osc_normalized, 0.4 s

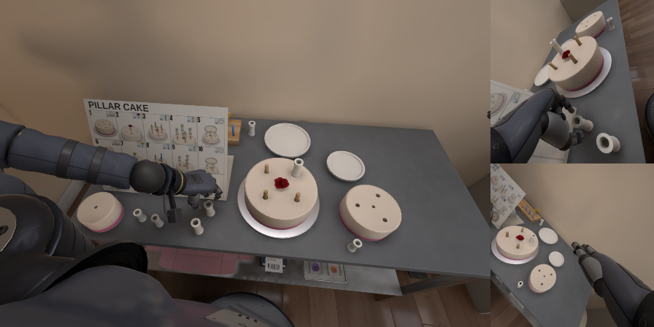R 444 -263 415, 0 1 -100, 83 56 1, 29, tips 55 104 74, 27 143 97, 4 154 102, -18 145 98, -40 123 85. L 347 261 74, 0 0 -100, -82 57 0, 24, tips 15 -20 124, 15 -74 125, 6 -44 74, -10 -40 66, -21 -39 59. Base. Head 25 53. Camera 117 31 665, 55 26 -80, 42 -91 0

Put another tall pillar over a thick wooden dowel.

[0.000, 0.000, 0.000, 0.000, 0.000, 0.000, 0.37, 0.000, 0.000, 0.000, 0.000, 0.000, 0.000, 0.000, 0.000, 0.000, 0.000, 0.000, 0.000, 0.000, 0.000, 0.000, 0.000, -0.002, -0.133, -0.006, 0.003, 0.006, 0.67, -0.001, -0.020, 0.000, 0.001, 0.033, 0.000, 0.000, 0.000, 0.000, 0.000, 0.000, 0.000, 0.000, 0.000, 0.000, 0.000, 0.000, 0.000, 0.000, 0.000]
